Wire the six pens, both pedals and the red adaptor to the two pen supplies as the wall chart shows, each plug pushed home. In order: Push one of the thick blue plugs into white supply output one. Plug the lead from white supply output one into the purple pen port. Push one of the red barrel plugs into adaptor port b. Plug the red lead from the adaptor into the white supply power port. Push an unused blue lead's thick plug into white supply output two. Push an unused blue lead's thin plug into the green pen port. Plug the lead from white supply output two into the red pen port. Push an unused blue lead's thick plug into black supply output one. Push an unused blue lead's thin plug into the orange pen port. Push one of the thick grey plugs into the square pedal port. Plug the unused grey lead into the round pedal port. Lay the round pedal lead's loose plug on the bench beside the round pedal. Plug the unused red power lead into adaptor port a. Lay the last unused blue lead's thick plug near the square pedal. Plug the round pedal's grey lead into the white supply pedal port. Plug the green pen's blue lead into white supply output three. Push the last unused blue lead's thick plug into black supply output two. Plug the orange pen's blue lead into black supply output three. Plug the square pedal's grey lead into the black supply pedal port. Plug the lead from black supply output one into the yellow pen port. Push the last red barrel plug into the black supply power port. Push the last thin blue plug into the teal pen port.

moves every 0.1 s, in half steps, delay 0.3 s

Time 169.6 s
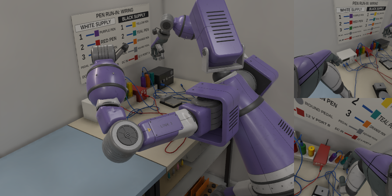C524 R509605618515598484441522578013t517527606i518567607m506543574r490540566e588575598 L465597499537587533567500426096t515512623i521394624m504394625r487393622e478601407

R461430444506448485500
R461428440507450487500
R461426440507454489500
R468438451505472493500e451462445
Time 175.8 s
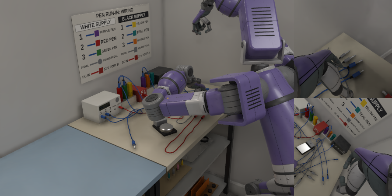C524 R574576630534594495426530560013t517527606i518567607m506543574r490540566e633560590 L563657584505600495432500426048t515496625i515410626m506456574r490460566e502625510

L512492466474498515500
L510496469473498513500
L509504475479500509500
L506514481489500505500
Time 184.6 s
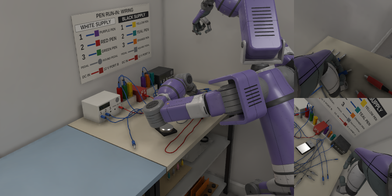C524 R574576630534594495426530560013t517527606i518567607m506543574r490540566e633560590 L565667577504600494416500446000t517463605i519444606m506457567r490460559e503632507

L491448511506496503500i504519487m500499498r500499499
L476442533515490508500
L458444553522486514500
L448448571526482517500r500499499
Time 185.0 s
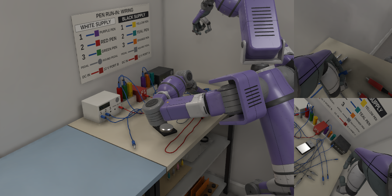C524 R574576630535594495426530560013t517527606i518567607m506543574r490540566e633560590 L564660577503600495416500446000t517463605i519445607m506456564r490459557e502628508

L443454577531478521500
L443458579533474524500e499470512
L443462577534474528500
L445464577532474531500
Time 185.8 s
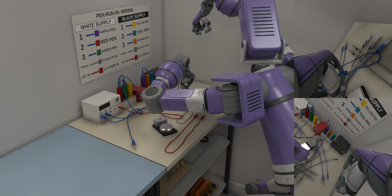C524 R574576630535594495426530560013t517527606i518567607m506543574r490540566e633560590 L542641606470591528435502424000t517463605i519445607m506456563r490457556e503617515

L450470572526476537500
L450472572523476538500e531486545
L450472574521474538500e538484550
L449470578521474540500e544486553
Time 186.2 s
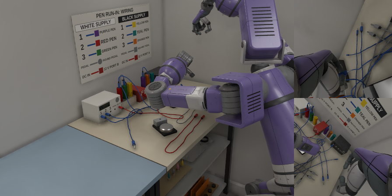C524 R574576630535594495426530560013t517527606i518567607m506543574r490540566e633560590 L531634621444574537449504414000t517463605i519445607m506456563r490457556e508615523

L445472579519476540500e550490552
L439470584517476542500e563488559
L431476579513476541500e571490558
L420484570511478539500e572492550
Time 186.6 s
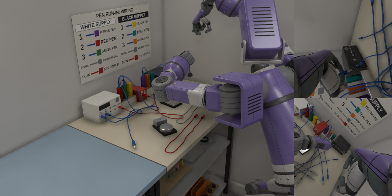C524 R574577630535594495426530560013t517527606i518567607m506543574r490540566e633560590 L519627636421551533464505407000t517463605i519445607m506456563r490457556e517612534

L416500540510482533500
L426516503507488525500t503482490i504519486m500499500
L441524477504492518500
L458522469
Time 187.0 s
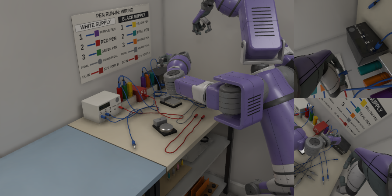C524 R574576630534594495426530560013t517527606i518567607m506543574r490540566e633560590 L503621651406525521479505402000t517463605i519445607m506456563r490457556e530610544

L475514477
hold
L498502498t503480488
hold
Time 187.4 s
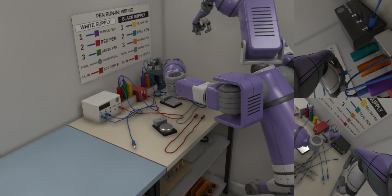C524 R574576630534594495426530560013t517527606i518567607m506543574r490540566e633560590 L492625647403515517484506402000t517463605i519445607m506455563r490457556e525614540

hold
L500504500
L502508500
L502512500
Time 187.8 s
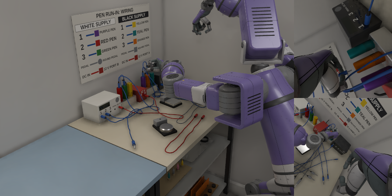C524 R574576630534594495426530560013t517527606i518567607m506543574r490540566e633560590 L491625646403515517483506402000t517463605i519445607m506455563r490457556e524614540

L500512500
L500512500
L500512500
hold
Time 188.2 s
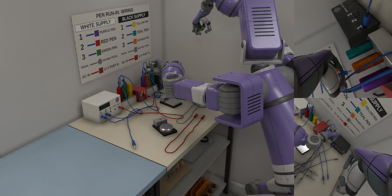C524 R574576630534594495426530560013t517527606i518567607m506543574r490540566e633560590 L491627646403515517484506402000t517463605i519445607m506455563r490457556e525615540

hold
hold
hold
L498506498
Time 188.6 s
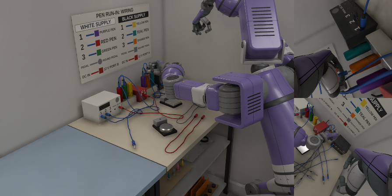C524 R574576630534594495426530560013t517527606i518567607m506543574r490540566e633560590 L491628646403514517483506402000t516463605i519445607m506455563r490457556e525616540

L498508496
L498512496
L498518498
L498522498
L498526498
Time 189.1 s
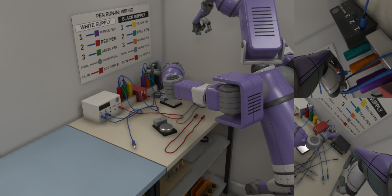C524 R574576630534594495426530560013t517527606i518567607m506543574r490540566e633560590 L491628646403514517483506402000t516463605i519444607m506455563r490457556e524616540

L496520498
L498522498
L498524498
L496526498
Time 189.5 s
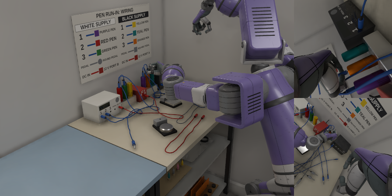C524 R574576630534594495426530560013t517527606i518567607m506543574r490540566e633560590 L491630646403514517483507402000t516463605i519444607m506455563r490457556e525617540

L498522498
hold
hold
hold
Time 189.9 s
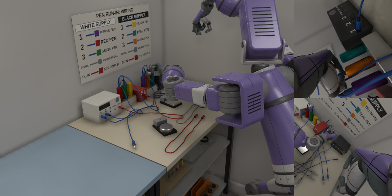C524 R574576629534594496426530560013t517527606i518567607m506543574r490540566e633560590 L491632646403514518483507402000t515463605i519444607m506455563r490457556e525618540

L498510500t505483493i503518491m500501501r500500501
L500500502t503498509i499502508m500501505r500501504
L500500502t501522518i497476517m500500506r500503507
Lt495531516i496466514m500501508r500501506
L496500500t500533509i498468507m500501506r500501506
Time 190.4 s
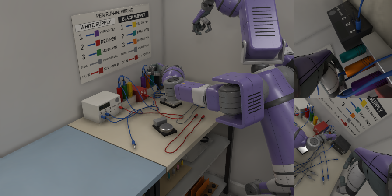C524 R574576629534594496426530560013t517527606i518567607m506543574r490540566e633560590 L492631646403515518483507402000t515463606i519444609m506455563r490457556e525618540

L502498498t500527502i500485501m500501505
L505502491t502524499i500496500r500501503
L511504487t501523498
L520484484499502494500t500523497i500501500e480486488
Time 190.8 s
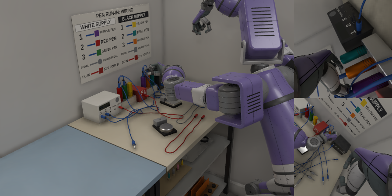C524 R574577630534594495426530560013t517527606i518567607m506543574r490540566e633560590 L493631647403515518483506402038t514486624i515411625m506457572r490459564e526618541

L537458486500510486500t501511498
L556446479503520473500t500503499
L567456470502528464500t500498500
L570476460499534458500t500495500
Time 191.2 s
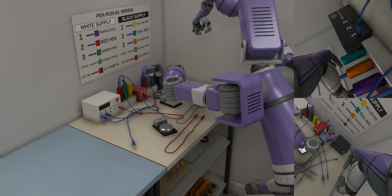C524 R574576630535594495426530560013t517527606i518567607m506543574r490540566e633560590 L496629644403517519482506402061t516509623i515409625m506457574r490460566e522616538

L570500458495534458500t500495501e452496449
L567518456491534459500t500494501e458500453
L566524458487534459500t499493501e465500456
L562528459483534458500
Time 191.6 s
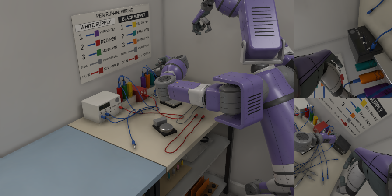C524 R574576630534594495426530560013t517527606i518567607m506543574r490540566e633560590 L511623639417541538464514408057t516505623i515410625m506457574r490460566e512614528

L560530461479532458500
L562532461473530459500t500498500
L562532463467528460500
L562532463463524462500
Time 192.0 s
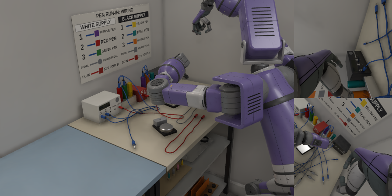C524 R574576630534594495426530560013t517527606i518567607m506543574r490540566e633560590 L525629630443565550448518417050t515498624i515410625m506457574r490460566e506614520

L562532463462520464500
L564532462460516464500
L564534460458512465500
L566536460456510465500
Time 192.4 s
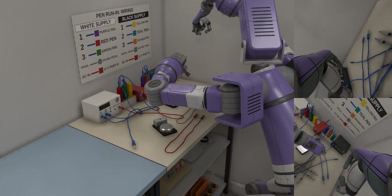C524 R574576630534594495426530560013t517527606i518567607m506543574r490540566e633560590 L539636622473587541437516424049t515497624i515410625m506457574r490460566e505613520

L568538458454508467500e519510522
L571540455454506469500
L573544453456504471500
L564540458465500476500
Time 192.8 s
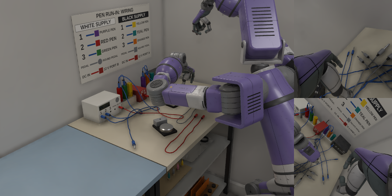C524 R574576630535594495426530560013t517527606i518567607m506543574r490540566e633560590 L554644613499599514434510425049t515497624i515410625m506457574r490460566e509615524

L554536463474500483500
L541532471485500490500
L528528481
L513518488
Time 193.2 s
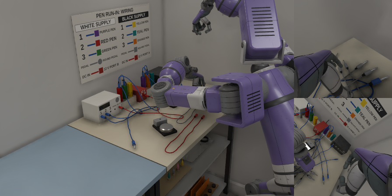C524 R574576630535594495426530560013t517527606i518567607m506543574r490540566e633560590 L569652602518597485434501425049t515497624i515410625m506457574r490460566e512621527

L504506496
hold
hold
L495496476497500512500
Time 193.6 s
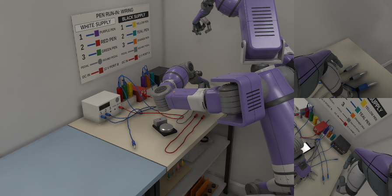C524 R574576630534594495426530560013t517527606i518567607m506543574r490540566e633560590 L574657598521596481434500425049t515497624i515410625m506457574r490460566e512623526

L490492451493502527500
L489490441490502533500e483454492
L490494445490502531500e487456495
L491504457492500521500
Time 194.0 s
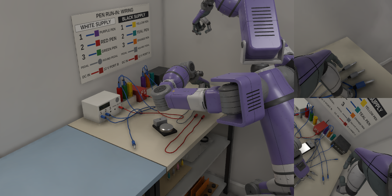C524 R574577630535594495426530560013t517527606i518567607m506543574r490540566e633560590 L573656594512597479434493426049t515497624i515410625m506457574r490460566e511621525

L492514467495500513500
L496518480
L497520490
L491514489498500500500
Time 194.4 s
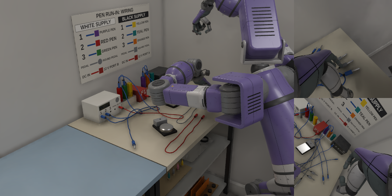C524 R574577630534594495426530560013t517527606i518567607m506543574r490540566e633560590 L570657584496597474436478427049t515497624i515410625m506457574r490460566e508615523

L484506484
L480500480
L475500479
L477500478
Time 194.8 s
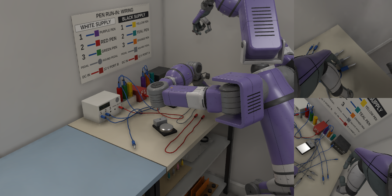C524 R574576630534594495426530560013t517527606i518567607m506543574r490540566e633560590 L568660581495596473436477427049t515497624i515410625m506457574r490460566e507617521

L476500481
L476500481
L478496482
L489486489
